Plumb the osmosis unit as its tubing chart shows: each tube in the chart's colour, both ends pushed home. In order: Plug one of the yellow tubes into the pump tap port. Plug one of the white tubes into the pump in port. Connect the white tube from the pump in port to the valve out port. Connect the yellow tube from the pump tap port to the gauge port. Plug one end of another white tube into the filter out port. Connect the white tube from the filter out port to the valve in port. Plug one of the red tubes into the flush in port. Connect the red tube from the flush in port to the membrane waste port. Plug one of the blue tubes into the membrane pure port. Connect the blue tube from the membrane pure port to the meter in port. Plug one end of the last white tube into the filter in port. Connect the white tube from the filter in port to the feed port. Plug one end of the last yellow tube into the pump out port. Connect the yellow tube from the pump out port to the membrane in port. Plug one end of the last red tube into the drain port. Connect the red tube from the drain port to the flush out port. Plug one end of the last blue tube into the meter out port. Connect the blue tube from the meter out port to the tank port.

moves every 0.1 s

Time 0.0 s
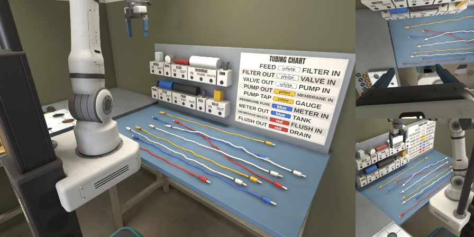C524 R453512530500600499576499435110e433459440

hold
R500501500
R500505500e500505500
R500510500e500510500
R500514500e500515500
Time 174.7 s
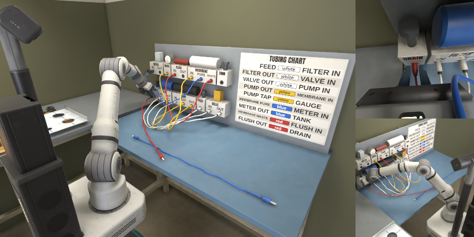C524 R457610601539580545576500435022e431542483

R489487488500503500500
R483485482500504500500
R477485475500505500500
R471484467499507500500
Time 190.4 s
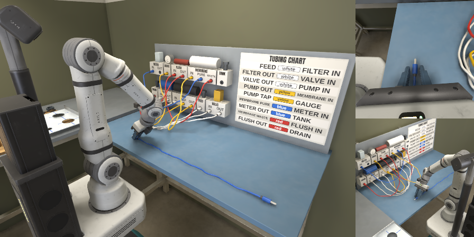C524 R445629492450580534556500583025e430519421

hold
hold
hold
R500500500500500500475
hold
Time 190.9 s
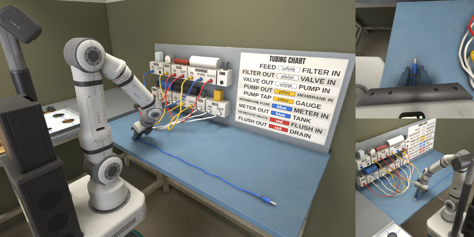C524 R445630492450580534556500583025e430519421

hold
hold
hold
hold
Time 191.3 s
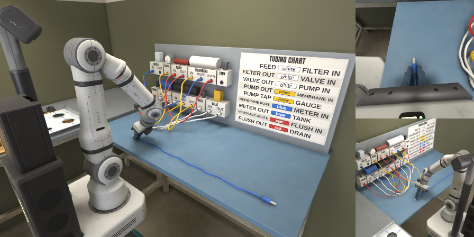C524 R445630492450580534556500583013e430519421

R501495500
R503486499500502500500
R501478502500505500500
R497472508500509500500
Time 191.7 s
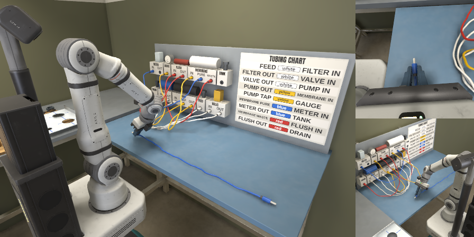C524 R445624492452580536559499581013e427519417

R492467516500513500500
R488463524500517500500
R489460532500520501500
R494458537501523501500
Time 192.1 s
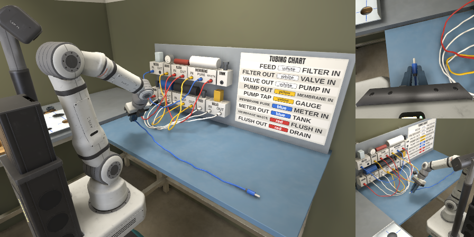C524 R441607504464580547579500561013e420520405

R503456539501524501500
R512455540501524500500
R519456541501525500500
R521457541501525501500
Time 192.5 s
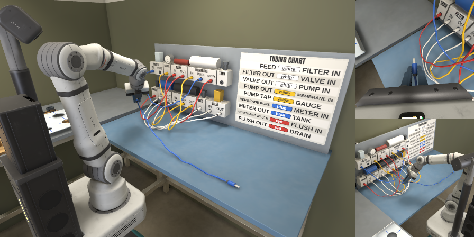C524 R446588521484580557596500528013e422520403

R521461543501525501500
R519466547501524500500
R516471552501524500500
R514476556501525500500
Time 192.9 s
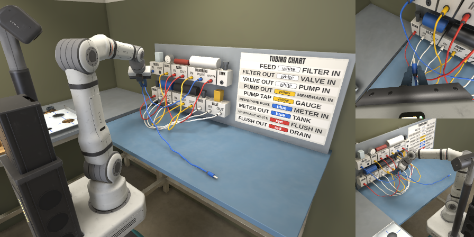C524 R454574542505580560600500492013e428519415

R512481559501525501500
R511483560501524501500
R511486559501524500500
R512490555500523500500
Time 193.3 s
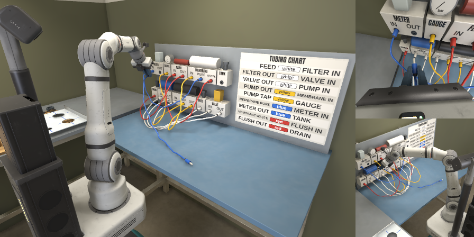C524 R459567568526580554590500457013e431521441

R513495548500520500500
R513500539501517500500
R512503528501513500500
R510505518501509500500
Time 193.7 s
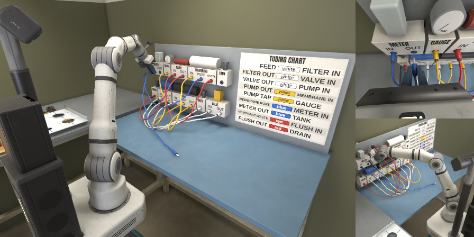C524 R464567584538580547578500437013e433529463

R508505510500505500500
R505503504500502500500
R502501502500501500500
hold
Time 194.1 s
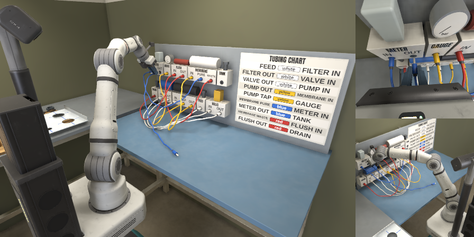C524 R466568586540580545575500434013e433531467

hold
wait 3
R500500500
R501499501
R502499503
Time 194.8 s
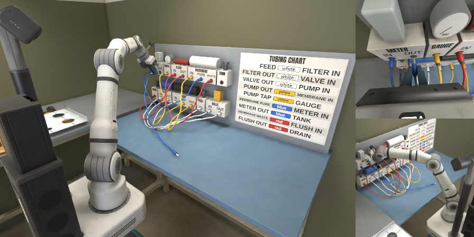C524 R466568586540580545575500434013e433531467

R503500504
R504500504
R504500504
R504500504
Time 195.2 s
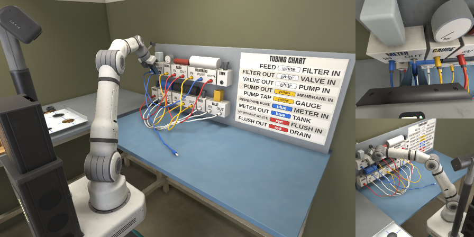C524 R468568588540580545575500434013e434532470

R504500504
R505500505
R506500506
R505500505
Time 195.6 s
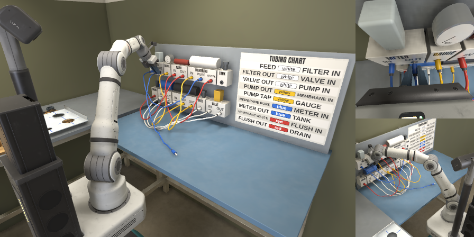C524 R469568589539580545575500434013e435533472

R506500506
R507500507
R507500508
R501500501500500500500
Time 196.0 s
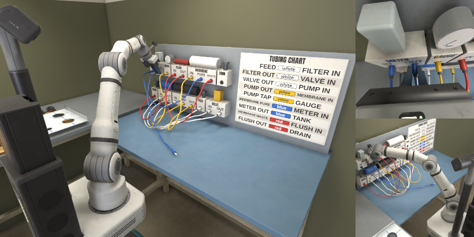C524 R470568590539581544575500434013e435535474

R501500501501500499500
hold
hold
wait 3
R501500500501500500500
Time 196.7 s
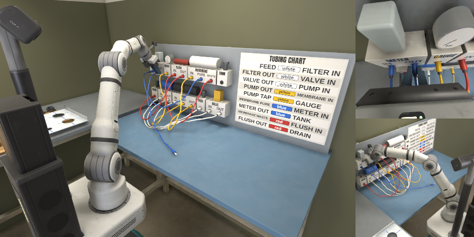C524 R470568590539580545575500434013e435534473

R500500500
hold
hold
R500500499500500500515
R500500499500500500509
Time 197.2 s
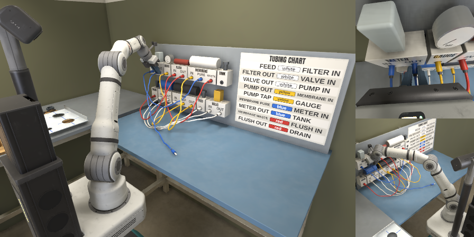C524 R470568590539580546575500434017e435534472

hold
hold
hold
R500499500
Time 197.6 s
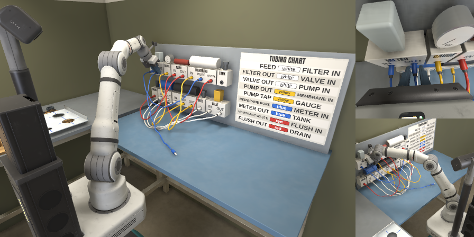C524 R470568590539580546575500434022e435534472

R498496498
R494492493500502500500
R491489486500504500500
R491490479500506500500
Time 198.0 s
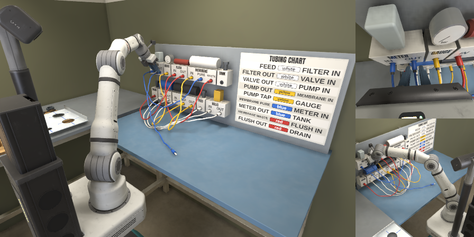C524 R468566588540580545574500433022e434532470

R492494469500510500500
R494500459500514500500
R496506451500518500500
R499511444499521500500
